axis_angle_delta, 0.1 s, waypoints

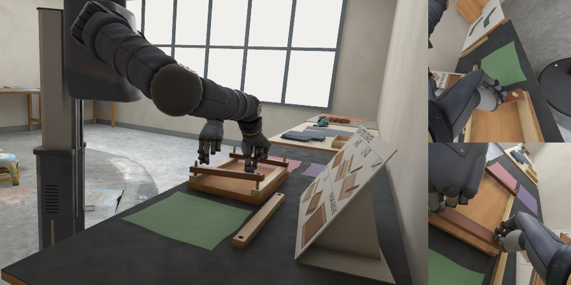R 491 -104 905, 1 0 -100, 50 87 1, 0, tips 15 47 122, 25 52 125, 4 47 124, -10 42 54, -22 42 50. L 355 -26 904, 0 0 -100, 25 97 0, 0, tips 15 -43 122, 25 -50 125, 4 -48 124, -10 -43 54, -23 -43 49. Base. Camera 304 -1036 1160, 8 98 -19, 100 -6 8

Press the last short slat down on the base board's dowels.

right position: 0.0 -0.1 -0.5; rotation: -0.76 0.55 -0.36 0.1; thumb: -0.1 -0.2 0.0; index: -0.1 0.0 0.0; middle: 0.0 0.2 0.1; ring: 0.0 0.1 0.3; little: 0.1 -0.1 0.3
left position: 0.0 -0.1 -0.2; rotation: -0.18 -0.10 0.98 0.7; thumb: -0.1 0.1 0.0; index: -0.1 0.0 0.0; middle: 0.1 -0.1 0.1; ring: 0.0 0.2 0.4; little: 0.1 0.2 0.4
base: 0.0 0.0 0.0
